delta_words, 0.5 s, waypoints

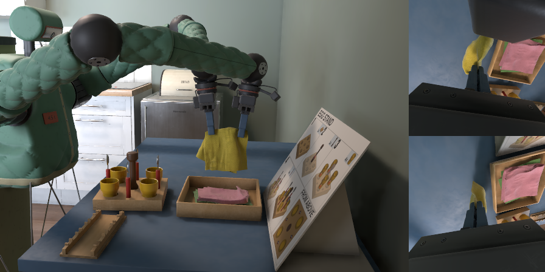R 121 259 1202, -15 98 -10, -7 -11 -99, 3. L 27 253 1210, 13 99 -6, -8 -5 -100, 3. Base. Camera 419, 0 22 98, 100 -2 0

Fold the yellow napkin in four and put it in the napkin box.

R right 1 down 8 near 14 tipaway 2 open 2 L right 1 down 7 near 15 tipright 1 close 3 B500500500
